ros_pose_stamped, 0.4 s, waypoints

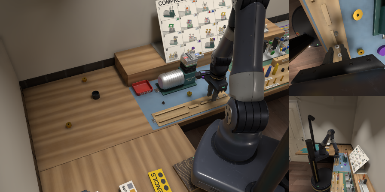R 220 -286 38, 1 0 -100, 77 -63 1, 25. Base. Camera 79 685 964, 32 -63 -71, -89 -46 1
pose: {position: {x: 0.2203, y: -0.2862, z: 0.0382}, orientation: {x: 0.903, y: 0.429, z: 0.002, w: 0.002}}
gripper: {position: 0.0250}
base: {forward: 0.0000, left: 0.0000, turn_left: 0.000}

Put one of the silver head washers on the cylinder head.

pose: {position: {x: 0.2204, y: -0.2855, z: 0.0223}, orientation: {x: 0.902, y: 0.432, z: 0.002, w: 0.003}}
base: {forward: 0.0007, left: 0.0005, turn_left: 0.000}
